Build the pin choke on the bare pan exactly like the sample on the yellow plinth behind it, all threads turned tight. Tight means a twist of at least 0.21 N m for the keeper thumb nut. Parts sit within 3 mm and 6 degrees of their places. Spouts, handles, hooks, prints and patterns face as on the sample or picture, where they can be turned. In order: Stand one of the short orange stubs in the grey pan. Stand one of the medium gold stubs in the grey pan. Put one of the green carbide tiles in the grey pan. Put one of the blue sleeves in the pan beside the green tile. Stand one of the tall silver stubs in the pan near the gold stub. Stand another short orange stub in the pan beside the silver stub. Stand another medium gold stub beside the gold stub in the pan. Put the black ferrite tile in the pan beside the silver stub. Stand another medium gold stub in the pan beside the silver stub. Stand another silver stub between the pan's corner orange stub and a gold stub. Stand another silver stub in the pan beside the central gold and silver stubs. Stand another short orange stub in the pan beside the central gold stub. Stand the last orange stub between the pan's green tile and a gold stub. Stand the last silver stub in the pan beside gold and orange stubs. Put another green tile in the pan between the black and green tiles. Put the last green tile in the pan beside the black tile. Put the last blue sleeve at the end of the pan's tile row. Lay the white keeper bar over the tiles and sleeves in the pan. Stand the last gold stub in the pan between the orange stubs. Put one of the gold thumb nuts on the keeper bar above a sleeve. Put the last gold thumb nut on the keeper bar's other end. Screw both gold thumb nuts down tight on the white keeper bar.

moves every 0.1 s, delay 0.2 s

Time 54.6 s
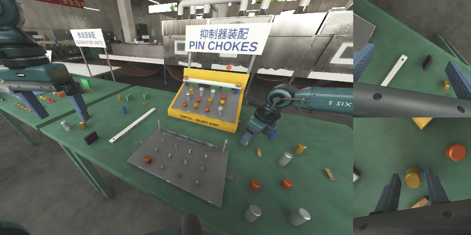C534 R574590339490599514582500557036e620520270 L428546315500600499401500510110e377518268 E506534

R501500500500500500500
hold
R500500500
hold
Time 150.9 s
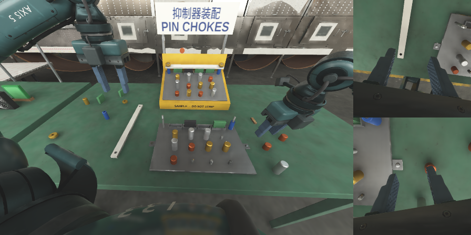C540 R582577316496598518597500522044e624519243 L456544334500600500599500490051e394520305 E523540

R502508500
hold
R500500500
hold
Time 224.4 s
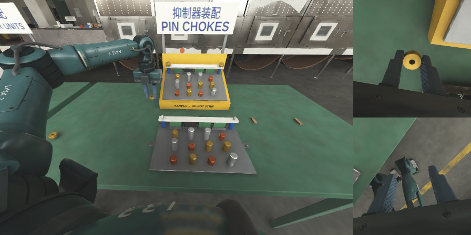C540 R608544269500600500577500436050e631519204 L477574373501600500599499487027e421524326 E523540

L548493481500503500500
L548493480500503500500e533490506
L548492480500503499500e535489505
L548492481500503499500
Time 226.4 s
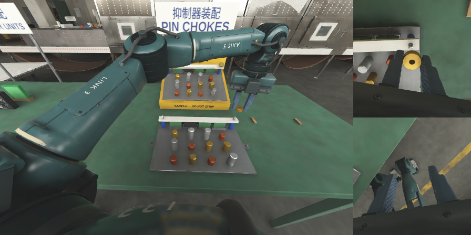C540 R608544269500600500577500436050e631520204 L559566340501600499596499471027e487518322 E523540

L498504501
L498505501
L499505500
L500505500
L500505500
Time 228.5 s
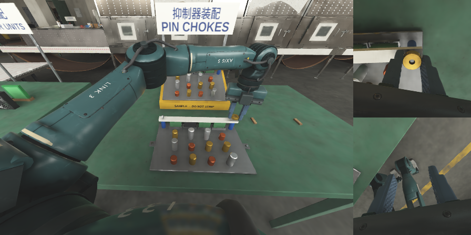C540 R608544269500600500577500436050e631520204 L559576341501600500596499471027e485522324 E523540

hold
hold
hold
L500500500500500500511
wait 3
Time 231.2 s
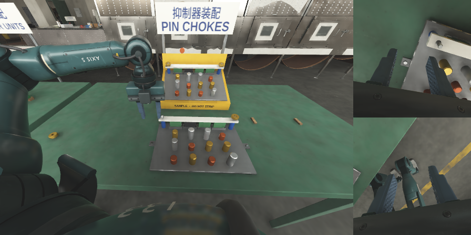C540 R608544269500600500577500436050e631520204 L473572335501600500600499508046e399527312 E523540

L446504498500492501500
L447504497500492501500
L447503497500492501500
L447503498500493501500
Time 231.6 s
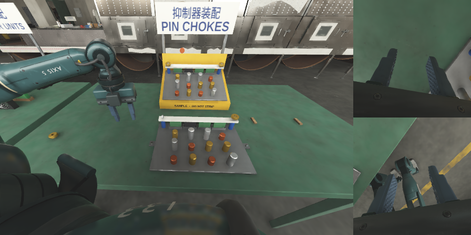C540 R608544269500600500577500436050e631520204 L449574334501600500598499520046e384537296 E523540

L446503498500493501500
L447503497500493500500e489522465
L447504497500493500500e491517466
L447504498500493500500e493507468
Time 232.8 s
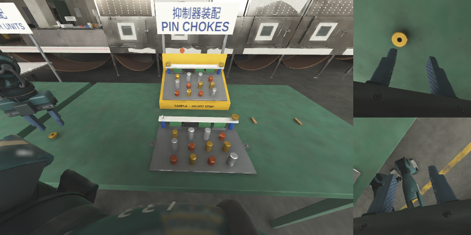C540 R608544269500600500577500436050e631520204 L381581330500600500588500547046e374541257 E523540

hold
L500500500
hold
L499504500500499500500
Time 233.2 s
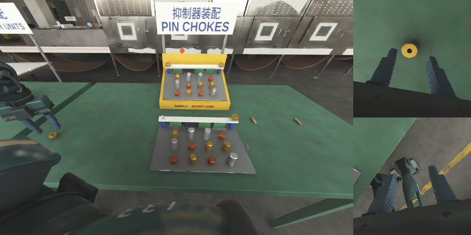C540 R608544269500600500577500436050e631520204 L379584330500600500588500547046e374540257 E523540

L498514499
L497521498
L498519499
L500513499
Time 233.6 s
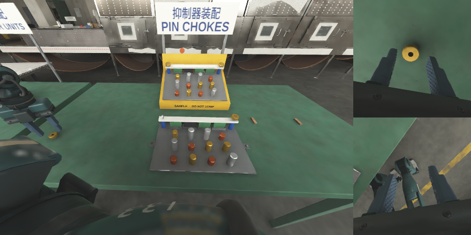C540 R608544269500600500577500436050e631520204 L378589329500600500588500547046e374540256 E523540

L500506500
hold
L500500500
L500500500500500500460
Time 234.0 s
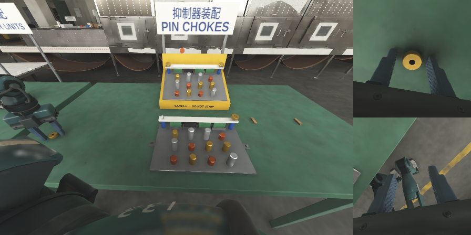C540 R608544269500600500577500436050e631520204 L378592329500600500588500547046e374540255 E523540

L500500500500500500460
L500500500500500500460
L500500500500500500467
hold
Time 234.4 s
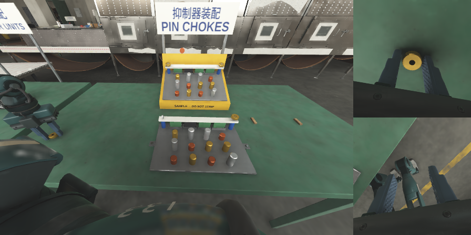C540 R608544269500600500577500436050e631520204 L378593329500600500588500547028e374540255 E523540

hold
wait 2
L505490500
L513480501500499500500
L529478503500498500500e500501509
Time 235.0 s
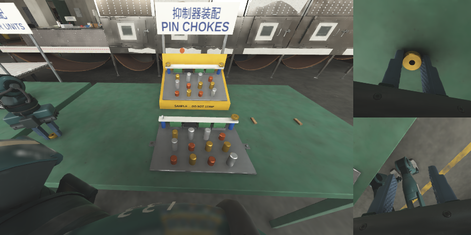C540 R608544269500600500577500436050e631520204 L379591329500600500588500548027e374540255 E523540

L542480505500497500500e500503515
L550483506500497500500e501502521
L552486506500497499500e502500525
L552488506500497499500e503500529
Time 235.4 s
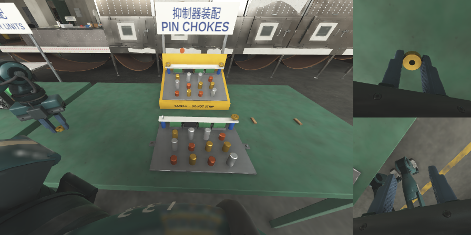C540 R608544269500600500577500436050e631520204 L396582331500600500586500551027e374540262 E523540

L553488506500496500500e505500534
L552489506500496500500
L553488506500496499500
L553488506500496499500
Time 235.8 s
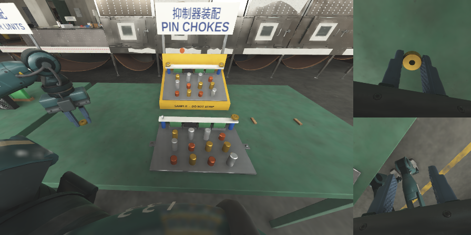C540 R608544269500600500577500436050e631520204 L419577334500600500583500556027e376540276 E523540

L552488506500495500500
L552489506500495500500
L552489506500496499500
L552488506500496499500
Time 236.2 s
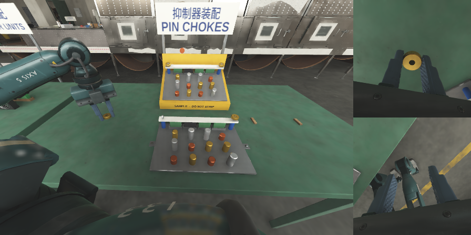C540 R608544269500600500577500436050e631520204 L442572337500600500579500561027e384539296 E523540

L553488506500496500500
L553488507500496500500e539493540
L552489506500496499500e541488534
L552491506500497499500e540482528
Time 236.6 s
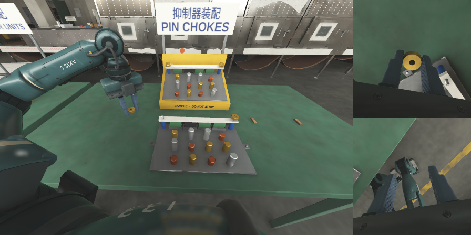C540 R608544269500600500577500436050e631520204 L466567340500600500575500566027e400537315 E523540

L548494506500498500500e536478521
L535501504501498500500e525485513
L521508502
L509508501
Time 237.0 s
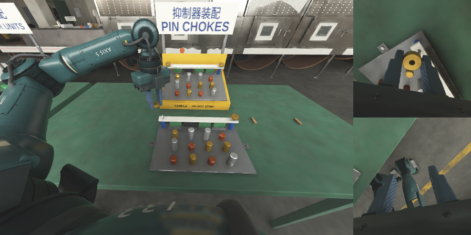C540 R608544269500600500577500436050e631520204 L486564342500600500573500569027e416530325 E523540

hold
hold
hold
L499501500
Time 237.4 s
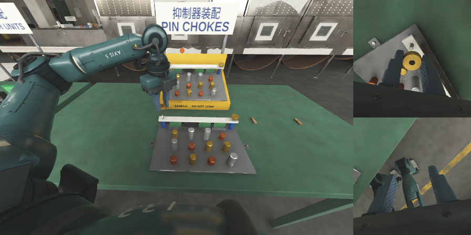C540 R608544269500600500577500436050e631520204 L488566343501600501573499569027e418530326 E523540

L498502500
L498504500
L499505500
L500506500
L500506500
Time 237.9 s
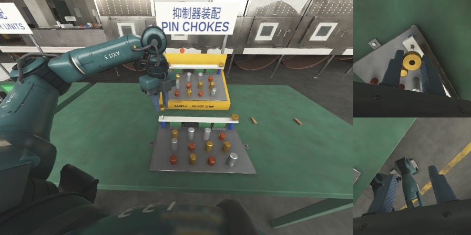C540 R608544269500600500577500436050e631520204 L487568343501600501573499569027e417531326 E523540

L500505500
L500505500
L500505500
L500506500
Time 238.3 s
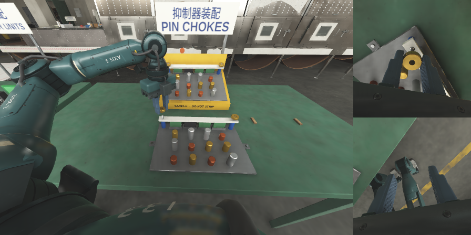C540 R608544269500600500577500436050e631520204 L488570343501600501573499569027e416532326 E523540

L500506500
L500506500
L500505500
L500505500
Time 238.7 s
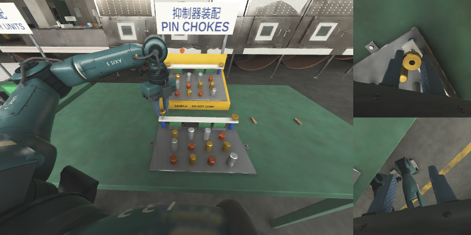C540 R608544269500600500577500436050e631520204 L488573343501600501573499569027e416533326 E523540

L500505500
L500506500
L500506500
L500505500
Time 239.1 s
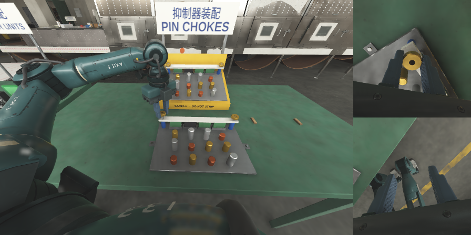C540 R608544269500600500577500436050e631520204 L488575343501600501573499569027e416534326 E523540

L500505500
L500505500
L500500500
hold
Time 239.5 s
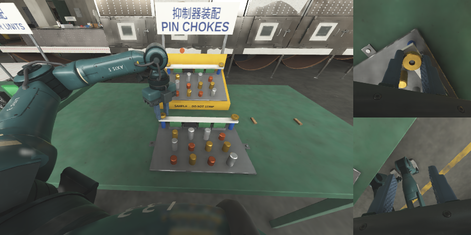C540 R608544269500600500577500436050e631520204 L488577343501600501573499569027e416535326 E523540

hold
hold
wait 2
R495495508500496500500
R488492517500491500500
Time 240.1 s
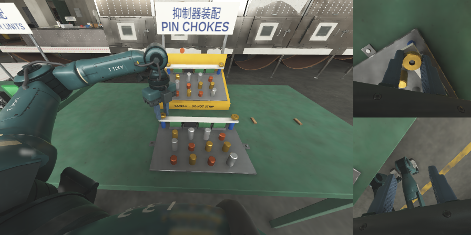C540 R608544269500600500577500436050e631520204 L488577343501600501573499569027e416535326 E523540

R480498528500482500500
R475506536500472500496
R472511539500466500500
R473513538500465500500e491490538
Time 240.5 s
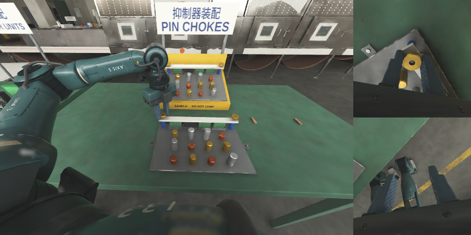C540 R602543278500600500588500453050e629513216 L488577343501600501573499569027e416535326 E523540

R475513536501465500500e490492536
R476513535501464501500e489496536
R476512534500463501500
R476512534500464500500
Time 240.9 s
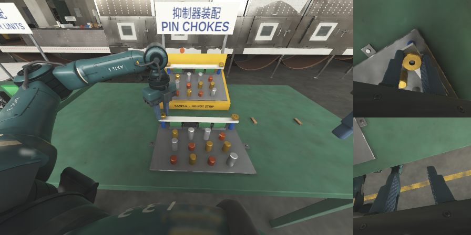C540 R589549297500600500599500512046e625510233 L488577343501600501573499569027e416535326 E523540

R476512534501464500500
R477512533501464500500
R477512533501464500500
R475513534500464501500
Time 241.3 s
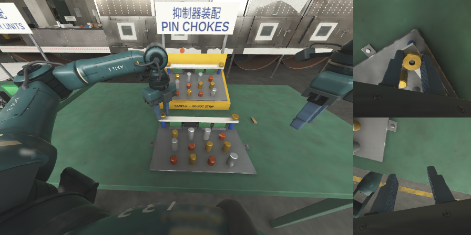C540 R578554312500600500578500562046e618512249 L488577343501600501573499569027e416535326 E523540

R475513536500464501500e475506535
R474514538501464500500
R474516538501466500500
R476518535500471500500
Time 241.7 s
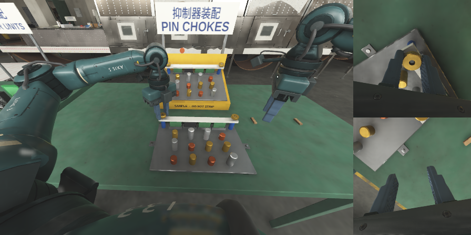C540 R568559326499600499540501592046e607515265 L488577343501600501573499569027e416535326 E523540

R483518524501481500500
R490517514501491500500
R496510506
hold
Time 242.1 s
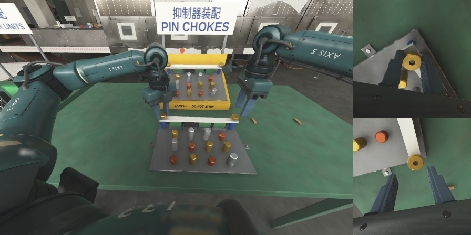C540 R559567338499600500504500600046e597520275 L488577342501600501573499569027e416535326 E523540

R501500500
hold
hold
hold
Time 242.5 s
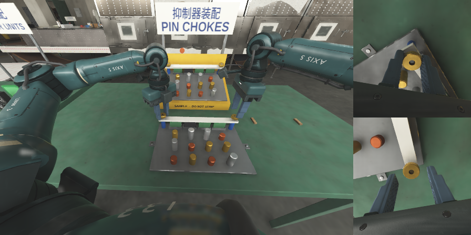C540 R559569340499600500504500600046e597521275 L488577343501600501573499569027e416535326 E523540

R500508499
R500515498
R500515498
R500511499
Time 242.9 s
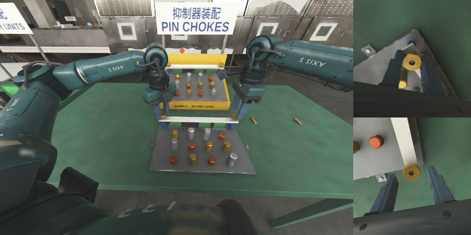C540 R559572339499600500504500600046e598522275 L488577343501600501573499569027e416535326 E523540

R500507500
hold
hold
R500499500500500500460
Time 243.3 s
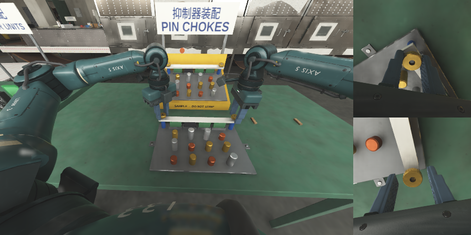C540 R559575339499600500504500600046e599524275 L488577343501600501573499569027e416535326 E523540

R500499500500500500460
R500499500500500500460
R500500500500500500465
hold
hold
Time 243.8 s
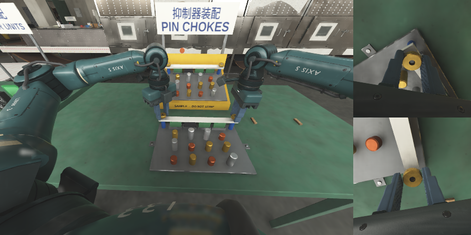C540 R559575339499600500504500600026e599524275 L488577342501600501573499569027e416535326 E523540

hold
hold
R500500499500521500500 L499500500500522500500
R500500499500542500500 L499500500500543500500
R500500499500550500500 L499500500500550500500
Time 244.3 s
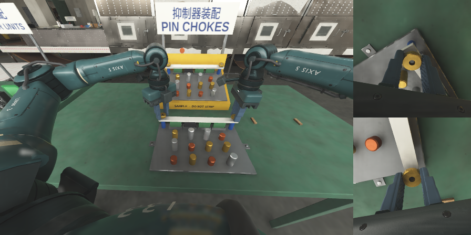C540 R559575339499600500516500599025e599523275 L488577342501600501581499558027e416535326 E523540

R500500499500551500500e497491500 L499500500500551501500
R500500499500552500500 L499500500500552501500
R500500499500551500500 L499500500500552501500
R500500499500551500500 L499500500500552501500e500498500
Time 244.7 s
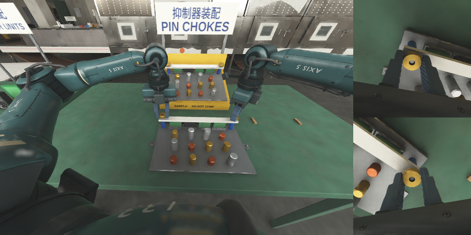C540 R559575339499600500585501552025e598520274 L488577342501600500597499476027e416536326 E523540

R500500499500551500500 L499500500501552501500
R500500500500551500500 L499500500501551501500
R500500500500551500500 L499500500500551501500
R500500500500552500500 L499500500500552501500
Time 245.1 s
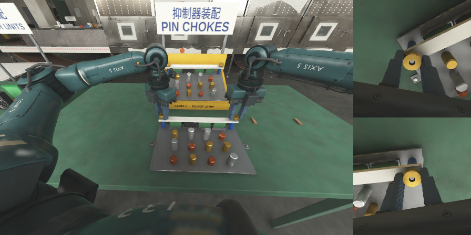C540 R559575339499600500599501488025e597518274 L488577342501600500559500420027e416537326 E523540

R500500499500551500500 L499500501501552501500
R500500499500550500500 L499500501501551501500
R500500500500550500500e496491498 L499500501501551501500e499499500
R500500500500551500500 L499500501501552500500
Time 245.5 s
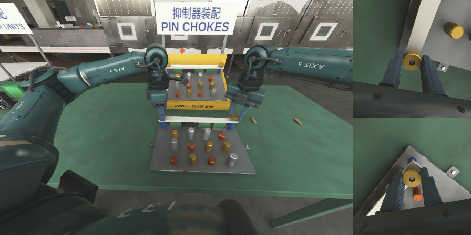C540 R559575339499600500563501422025e596516274 L488577342500600500485500401027e417538326 E523540

R501500500500551500500 L499500501501551500500
R501500500500551500500 L499500501501551501500
R501500499500551500500 L499500501501551501500
R501500499500551500500 L499500501501552500500
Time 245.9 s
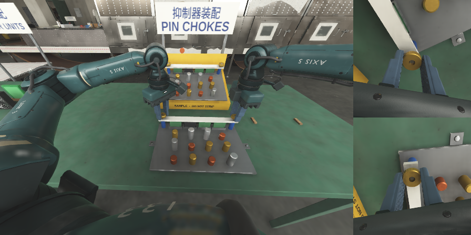C540 R558575339499600500481500402025e595512273 L488577342500600501414501449027e417538326 E523540

R501500500500546500500 L499500501501551500500e498500499
R501500500500530500500 L499500501501552500500
L499500501501552500500
L499500501501551501500
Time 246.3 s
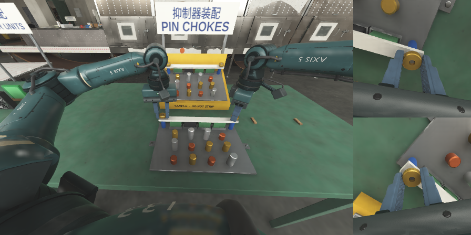C540 R558575339499600500432500426025e593509273 L488577342501600501403501524027e416539326 E523540

L499500501501551501500e501498500
L500500501501551501500
L500500501501548501500
L500500501501530500500
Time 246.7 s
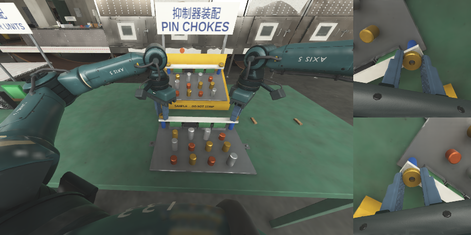C540 R559575339499600500432500426025e593509273 L488577342501600501448500585027e416539326 E523540

L500500501501510500500
hold
hold
R501500499500500500511 L500500501500500500510
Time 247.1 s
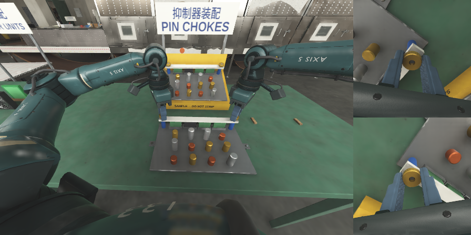C540 R558575339499600500432500426025e593509273 L488577342502600501464500593027e416540326 E523540

L500500501500500500509
hold
hold
R500500501500496500500 L500500500501496500500
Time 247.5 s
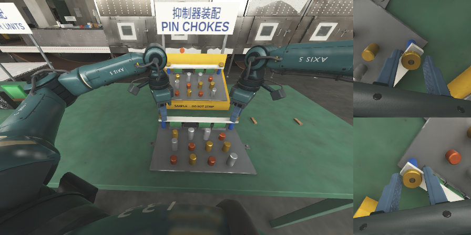C540 R559575339499600500432500427036e593509273 L488577343502600500464500593036e416540326 E523540

R500500501500477500500 L500500500500478500500
R499500500500457500500 L500500500499459500500
R499500500500449500500 L500500500499451500500
R500500500500447500500 L500501500499450500500
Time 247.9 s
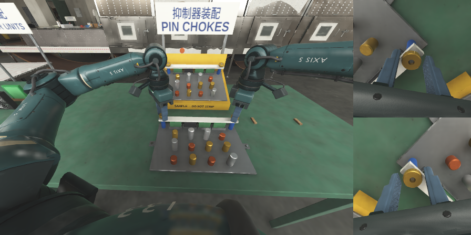C540 R559575339499600500470500405036e594511273 L488577343501600501429500570036e416540326 E523540

R500500500500447500500e503505500 L500500500500449500500e499496499
R500501500500447500500 L500500500500449500500
R500500500501447500500 L500500499499450499500
R500500500500447500500 L500500500499449499500
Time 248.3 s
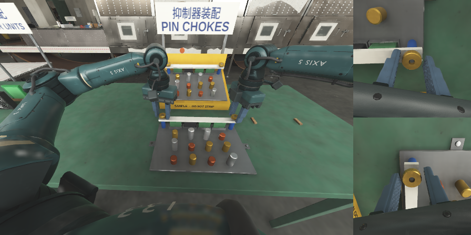C540 R559575339499600500539501408036e596514274 L488577343501600501401501511036e416539326 E523540

R500500500500447500500 L500500500499449500500
R500500500500447500500 L500500500499449500500
R500501500500447500500 L500500500500449500500e498496499
R500500500501447500500 L500500500500450499500
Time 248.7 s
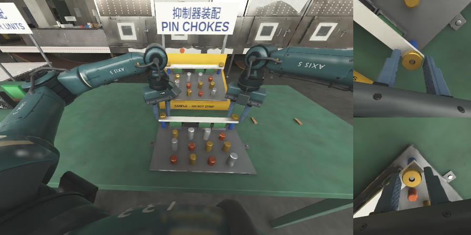C540 R559575339499600500594501465036e597518274 L488577343501600500422501438036e416539326 E523540

R500500500501447500500 L500500500500449499500
R500500500500447499500 L500500500499449500500
R499500500500447499500 L500500500499450500500
R499500500500447500500e500502501 L500500500499450499500
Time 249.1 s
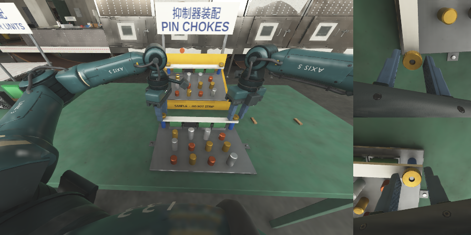C540 R559575339499600500590501543036e598521274 L487577343501600500487500401036e416538326 E523540

R500500500500447500500 L500500500500449499500
R500500500500447500500 L500500500500449500500e498496499
R500501500500447500500 L500500500499450500500
R500500500500447500500 L500500500499450500500
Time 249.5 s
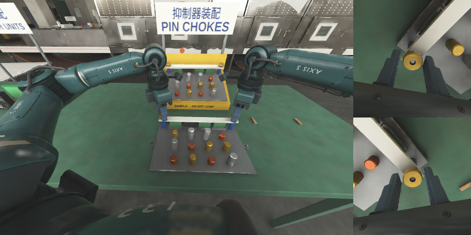C540 R559575339499600500531500595036e599523275 L488577343502600501560499420036e415537326 E523540

R500500500500447500500 L500500500499449500500
R500500500500447500500 L500500500499449500500
R500500500500447499500 L500500500500449500500e498495499
R500500500500447499500 L500500500500449500500
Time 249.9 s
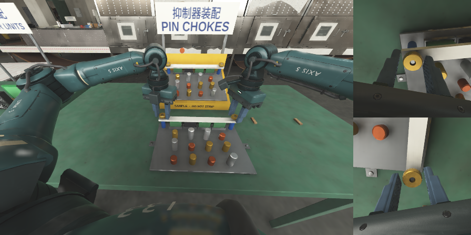C540 R559575339499600500453499588036e599525275 L487577343502600500599498484036e416537326 E523540

R500500500500446500500 L500500500499449499500
R500500500500447500500 L500500500499449499500
R500500500500447500500 L500500500499449500500
R500500500500450500500 L500500500499453500500
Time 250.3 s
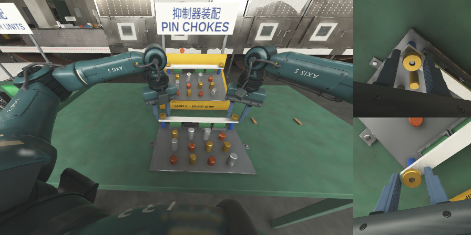C540 R559575339499600501401499517036e599527275 L487577343502600501575498566036e415535325 E523540

R500500500500470500500 L500500500500471500500
R500500500500490499500
hold
R500500500500500500464 L500500500500500500464
